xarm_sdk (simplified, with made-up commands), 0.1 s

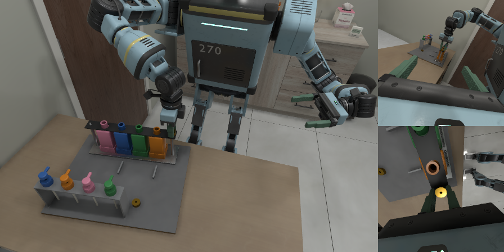R 461 -91 949, 0 0 -100, -99 -13 0, 26. L 331 324 1052, 38 -92 -7, -92 -39 8, 110. Base. Camera 1041 139 1560, -70 -20 -69, -30 95 3
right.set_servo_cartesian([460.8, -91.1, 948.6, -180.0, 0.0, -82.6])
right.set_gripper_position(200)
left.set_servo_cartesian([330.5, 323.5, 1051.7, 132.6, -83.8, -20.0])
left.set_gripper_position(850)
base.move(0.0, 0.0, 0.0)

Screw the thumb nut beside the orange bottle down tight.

right.set_servo_cartesian([460.8, -91.1, 948.6, -180.0, 0.0, -92.1])
right.set_gripper_position(2)
left.set_servo_cartesian([330.8, 323.6, 1051.6, 132.7, -83.8, -20.1])
base.move(-0.1, -0.2, 0.0)
